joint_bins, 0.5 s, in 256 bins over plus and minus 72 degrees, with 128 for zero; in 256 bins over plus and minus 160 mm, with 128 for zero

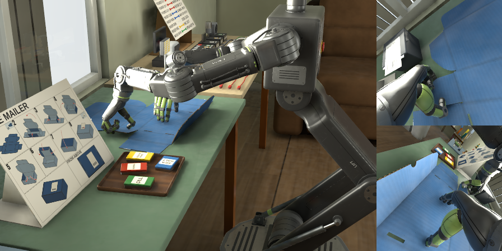R joints 55 27 -65 83 85 -63 -45, 478 -28 15, 0 4 -100, 4 100 4, 96, tips 15 -14 121, 21 106 124, 4 106 125, -13 107 122, -28 104 102. L joints 69 26 -76 63 58 -74 52, 598 178 8, -33 -8 -94, -92 -22 34, 31, tips 16 -15 107, 16 -78 107, 6 -43 74, -10 -40 66, -22 -39 60. Torso joints 356. Base. Camera -142 1770 727, 27 -89 -37, -96 -29 -1

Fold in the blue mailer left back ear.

128 128 128 128 128 128 128 241 128 128 128 128 128 128 128 128 128 128 128 128 128 128 128 134 123 132 124 138 111 129 81 128 128 128 128 128 128 128 128 128 128 128 128 128 128 128 128 128 128 128
